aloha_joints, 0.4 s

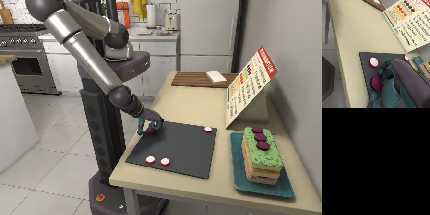R joints 89 66 37 119 -6 21 -115, 301 -160 5, 0 0 -100, 57 82 0, 30, tips 16 16 107, 16 78 108, 6 43 74, -10 40 66, -21 39 60. Torso joints 768. Base. Camera 683 -800 522, -40 78 -47, 90 44 -4
[1.552, 1.152, 0.643, 2.077, -0.109, 0.374, -1.999, 0.31, 0.016, 0.016, 0.107, 0.016, 0.078, 0.108, 0.006, 0.043, 0.074, -0.010, 0.040, 0.066, -0.021, 0.039, 0.060, 0.768, 0.000, 0.000, 0.000]

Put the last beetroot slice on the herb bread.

[1.553, 1.153, 0.643, 2.077, -0.110, 0.374, -2.000, 0.23, 0.017, 0.019, 0.106, 0.017, 0.073, 0.108, 0.006, 0.043, 0.074, -0.010, 0.040, 0.066, -0.021, 0.039, 0.060, 0.768, 0.000, 0.000, 0.000]
